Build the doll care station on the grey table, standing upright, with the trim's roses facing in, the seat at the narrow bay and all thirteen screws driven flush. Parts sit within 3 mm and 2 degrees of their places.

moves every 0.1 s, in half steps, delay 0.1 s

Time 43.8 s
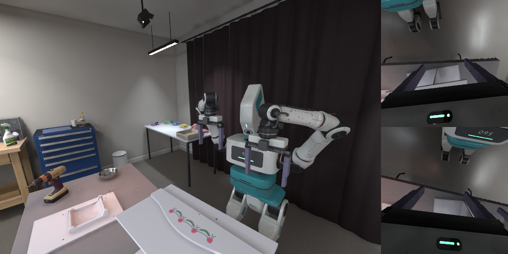C512 R524576465500600500571500429128e520531536 L570587395500600500571500429128e641538409

hold
R500496500 L500496500
R500488500e500488500 L500488500e500488500
R500478500e500476500 L500478500e500476500
R500468500e500466500 L500466500e500466500
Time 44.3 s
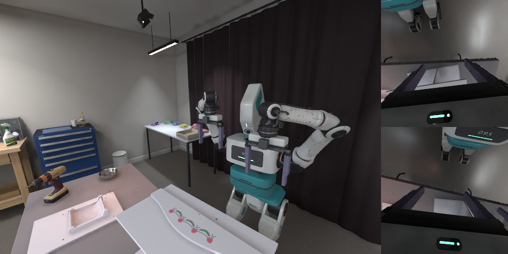C512 R524573465500600500571500429128e520529536 L570584395500600500571500429128e641536409

R500458500e502462499 L500458500e498460501
R500450500e500458497 L500452500e498458501
R500452500e500458497 L500452500e498458501
R500458500e500458500 L500458500e500460500
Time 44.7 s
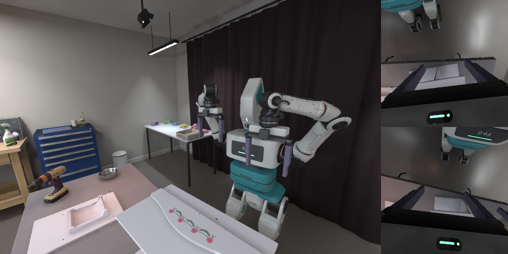C512 R524562465500600500571500429128e520520536 L570574395500600500571500429128e641527409

R500462500e500460500 L500460500e500460500
R500460500e500460500 L500460500e500460500
R500458500e500460500 L500458500e500460500
R500462500e500460500 L500462500e500460500
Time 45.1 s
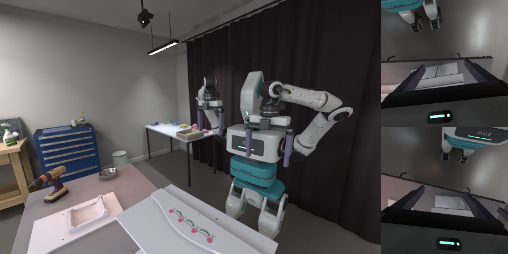C512 R524555465500600500571500429128e520513536 L570566395500600500571500429128e641520409

R500462500e500460500 L500462500e500460500
R500460500e500460500 L500460500e500460500
R500462500e498460501 L500462500e500460500
R500460500e500460500 L500460500e500460500
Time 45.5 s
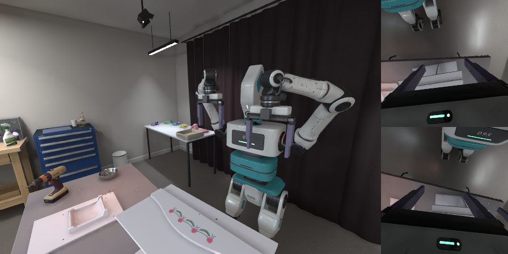C512 R524546465500600500571500429128e520504535 L570557395500600500571500429128e641511409

R500460500e500460500 L500460500e500460500
R500460500e500460500 L500460500e500460500
R500462500e498460501 L500462500e500460500
R500460500e498460501 L500460500e500460500
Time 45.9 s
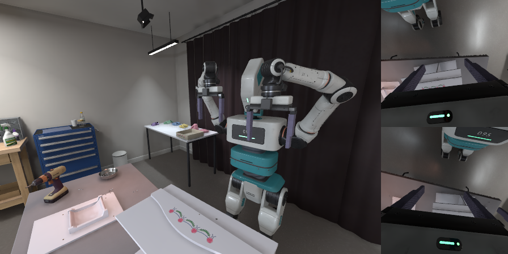C512 R524536464500600500571500429128e520493535 L570547395500600500571500429128e641500409

R500462500e498460501 L500462500e502460499
R500468500e498460504 L500468500e503462498
R500478500e498468504 L500478500e503468498
Re500484503
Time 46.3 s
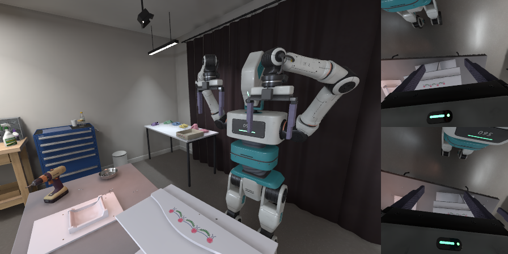C512 R524529465500600500571500429128e520487536 L570541395500600500571500429128e641494409

hold
hold
hold
hold
R506518475489508486462e466518499 L502496499498502501462
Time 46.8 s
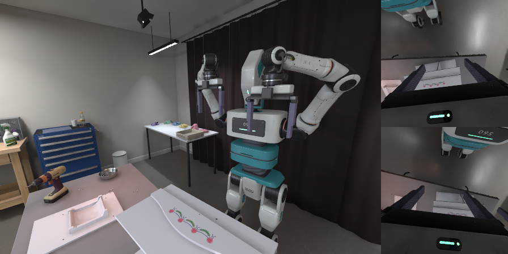C512 R524529465500600500571500429128e520485536 L570540395500600500571500429128e641492409

R514538446480516470500e441534502 L505492496e507508489
R515546425471524456500e436540506 L505492494498504501500e508512484
R520542411466532450500 L507494492500504503500e507510487
R522530407468538446500 L506492495500504503500e507510489
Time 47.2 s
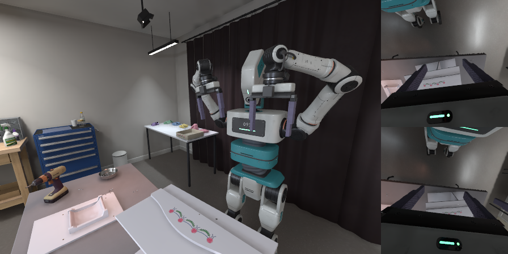C512 R526536454518597486560477423123e510490536 L571539395499600499569500428105e643493407

R517516408472542444500 L506492495500504503500e505510491
R507506411474544444500 L507492492498504501500e507508489
R497496414477544444500 L506492495498504501500e505508491
R486488420482546443500 L506492495498504501500
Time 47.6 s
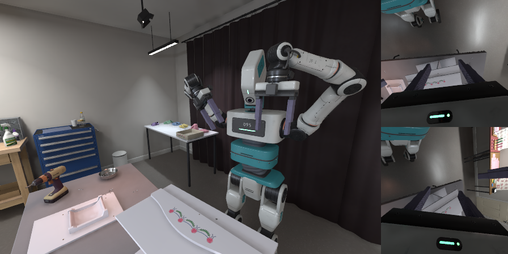C512 R530540435546578457519444419090e499500538 L572537393497600498567501426090e644495405

R477486424483548442500 L508492494498504501500
R465484429486546443500 L506490495498504504500
R454482434489546443500 L506490495498504504500
R444482440489546443500e473540508 L508490494500504503500
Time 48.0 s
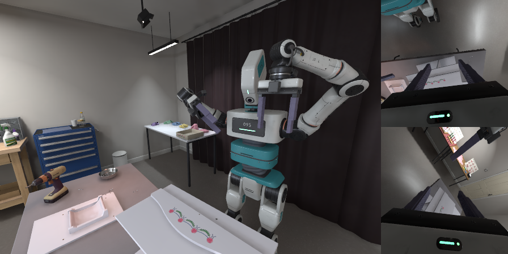C512 R525538418554549431466438429090e491510539 L573536392495600497565501424090e646496404

R436486446489546443500e476542508 L509490493498504501500
R433492456491542446500e476544506 L508490494497506502500
R434494467492536453500 L507490492498506504500
R446498476495528464500 L507490492498504504500
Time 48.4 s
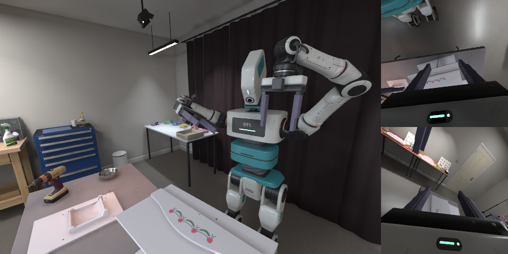C512 R510534405540520411419461455090e485521541 L575533391492600496561501421090e649496404

R461500485496520475500 L508492494498504501500
R479498493497510487500 L506494495
R493500498
L500500500500500500500
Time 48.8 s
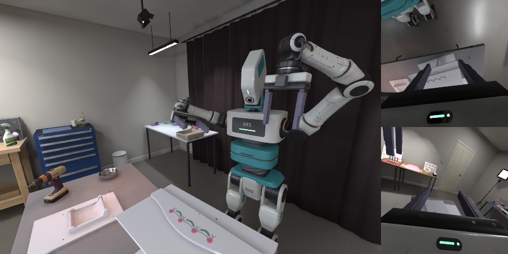C512 R503534403532512406409474466090e483525541 L577532389491600495560502420090e650497403

hold
hold
hold
R477508493499512486500 L505496496500502503500
R451518485500524470500 L508492494498506504500
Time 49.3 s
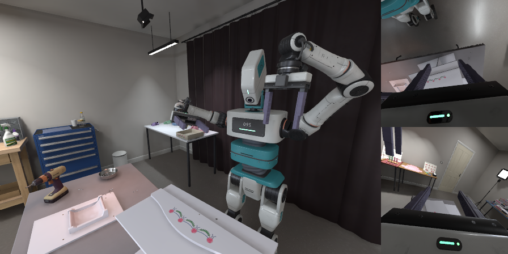C512 R501535402529510405407478470090e483526541 L577531389490599495559502419090e650497403

R427524483498534458500 L509490493498506504500
R410524489495540448500 L509490493498504504500
R400524499490542445500 L509490493498506504500
R398524508484544444500 L508490494497506502500
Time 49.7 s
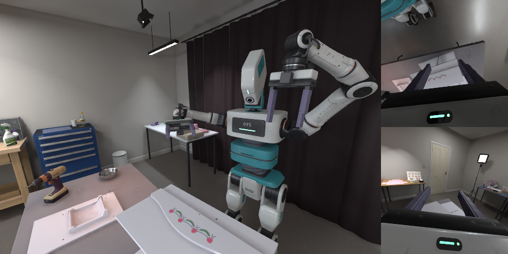C512 R486540399507502400401509493090e480535542 L579530388487599494556503417090e653498403

R396532520483544445500 L508490494497504502500
R398542528484544447500 L508490494500504503500
R407552537484546447500 L509490493500506503500
R416560545485548448500 L508490491498506504500
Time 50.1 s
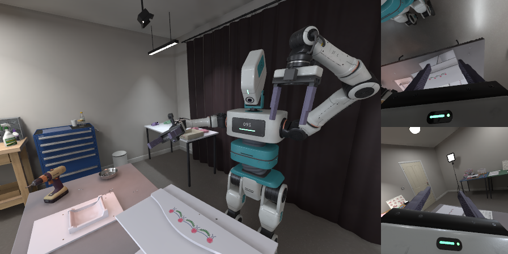C512 R461549405468495405419554525090e478564543 L581527386485599494552503415090e655499403

R428566553484548449500 L508488491497506502500
R434566561484546449500 L509488493497506502500
R426564575485544451500 L508490494498504504500
R417556589486540453500 L509490493498504504500
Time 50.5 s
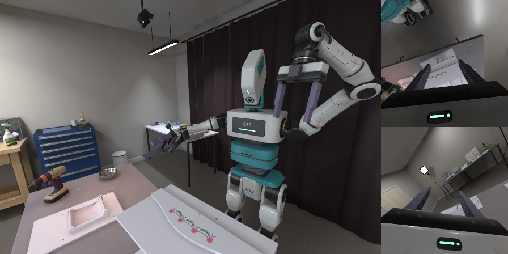C512 R447562417441502420452579538090e481575544 L583525384482598493549502413090e656499402

R409548601486536453500 L509488493500504503500
R405540609486534455500 L508488494498506501500
R410538615484534457500 L506490495497506502500
R416534620483536458500 L508490494497504502500
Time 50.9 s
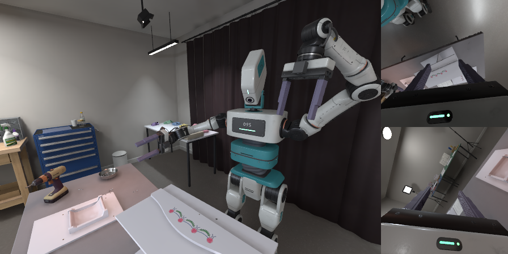C512 R425573443423520439498594534090e483576557 L585522383479598492545502411090e658500402

R424528627480536457500 L509490493498504504500
R430524632478538459500 L508492494500504503500
R441518636477540460500 L508492494500504503500
R452512641474540460500 L506492495497506502500e506498505
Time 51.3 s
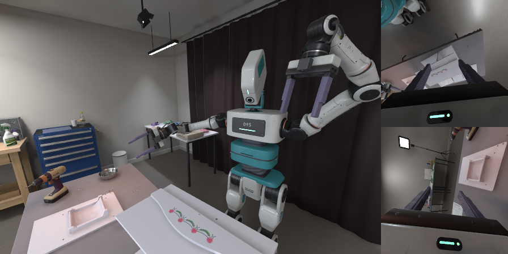C512 R410578472418537457535593512090e486571571 L586520381477597492542503409090e660501402

R463502645471542459500e521450567 L506492495497506502500e508496507
R473490645469546460500e524442560 L506490495498504501500
R488476641468548462500e528446556 L508492494500504503500
R503464634465548461500 L508492494
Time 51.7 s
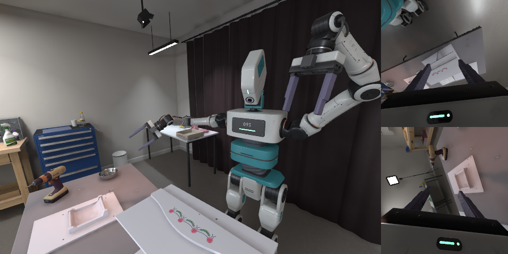C512 R403577503420554474559576475090e492559585 L588518380475596492538502408090e661501403

R521444622462546464500 L508492494498504501500
R538428607460546465500 L506492495497504502500
R556414583461544467500 L506492495498504504500
R571402556463540468500 L506492495500504503500
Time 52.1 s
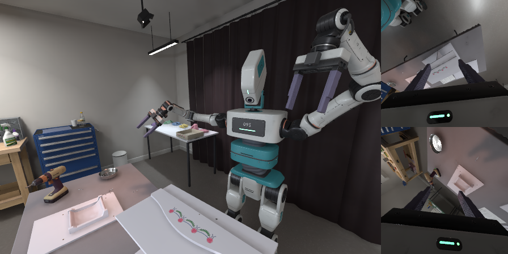C512 R411561527429568482560546435090e498550593 L589516379472596491535502407090e662501403

R586398527467534470500 L505492494498504501500
R591406503472528474500e440518420 L505492494498504501500e499500498
R569434492484518482500e455496436 L504496495498502501500e504502499
R545460486493508491500e484474472 L503498498e503500500
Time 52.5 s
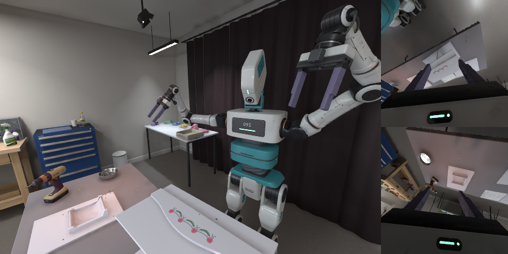C512 R429542530438576480551520416090e489552582 L591515378471595491533501406090e663501402

R533474484497504492500e500464497 L503498500e500500500
R530476487497504492500e506460505 L502496499498502501500e503502500
R530476487495504494500e510464510
R532476486495502494500e511464507 L503498498
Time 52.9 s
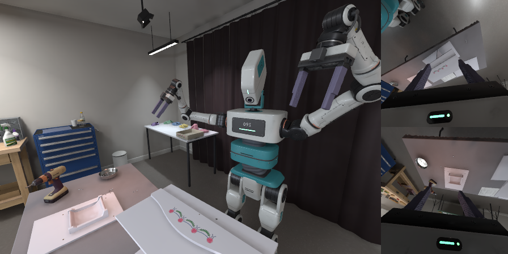C512 R436536527441579480548514414090e490544583 L591514378470595490532501405090e663501402

R533476487495502494500e512460506
R538474483494502492500e513460507 L502496499501502502500
R544474479495502491500e514456505 L502496499
R547476479497502492500e514456502 L503498498498502501500
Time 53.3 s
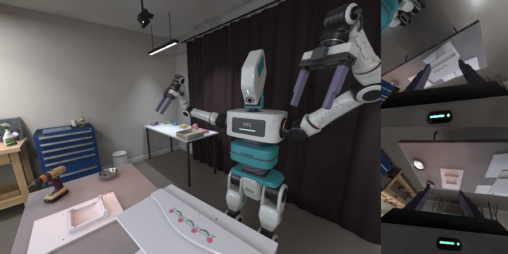C512 R443532524445581478548509413090e492538584 L591514377470595491531501405090e663501403

R547474479497502492500e516456501 L503498498498502501500
R550474476497502490500e518450497 L503496498
R567470469497502487500e521442491 L505494496498502501500
R582468462499502486500e526434488 L506492495498504501500
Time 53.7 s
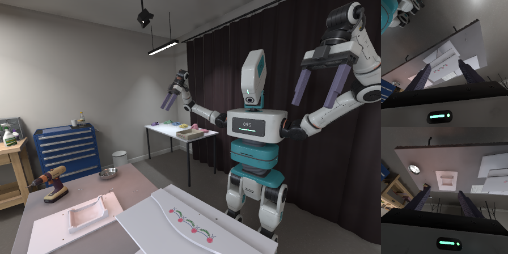C512 R457525518452584477546503411090e497524583 L592513377469594491530500405090e664502403

R576474467500500487500e524444489 L508492494500504503500
R556482477501500492500e517460489 L506492495500504503500
R527492486501500494500e508480494
hold
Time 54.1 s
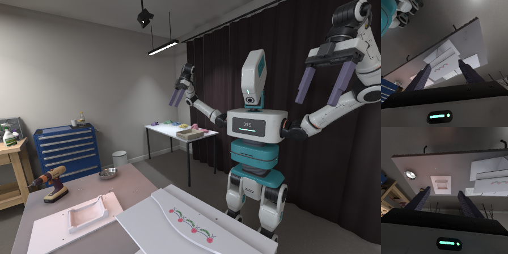C512 R469521513457588478546501411090e501514581 L594511376467594491527501404090e664502402

hold
hold
R500500500
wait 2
E491501
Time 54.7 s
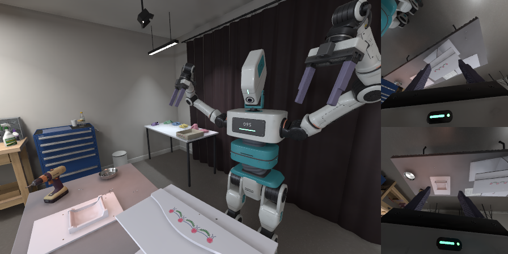C512 R469521513457588478546500411090e501515581 L593511376467594491527500404090e664502402

E467503
E437506
E415508
E412509
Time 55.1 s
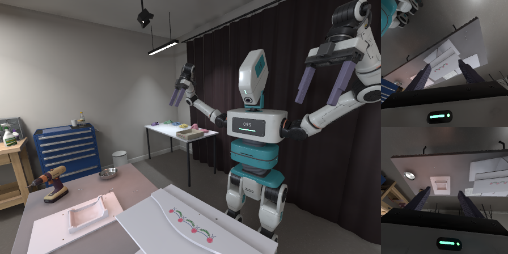C512 R469521513457588478546500411090e501515581 L593511376467594491527500404090e664502402

E431507
hold
hold
hold
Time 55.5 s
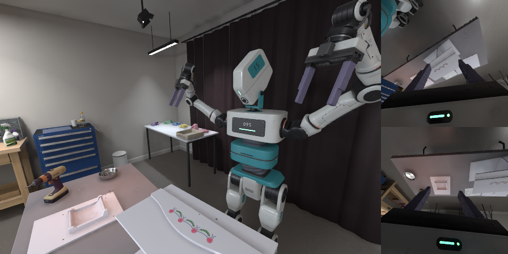C512 R469521513457588478546500411090e501515581 L593511376467594491527500404090e664502402

hold
hold
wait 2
B504500505
B513500519
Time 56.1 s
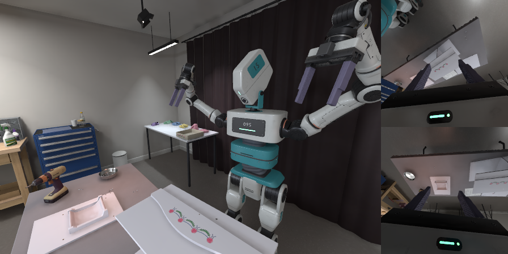C512 R469521512457588478546500411090e500515580 L594511376467594491528500404090e664502402

L500502496 B526501537
L499504493500500500500 B536502550
R496502491 B538502553
R500500496 B533501546
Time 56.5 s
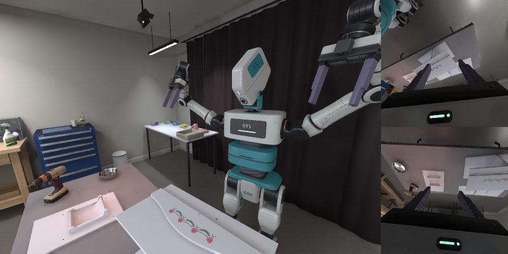C512 R460521482461588473558500418090e482515555 L603512364468594486541500409090e669502401

B522500531
B509500513
R501498508 L498496506
hold
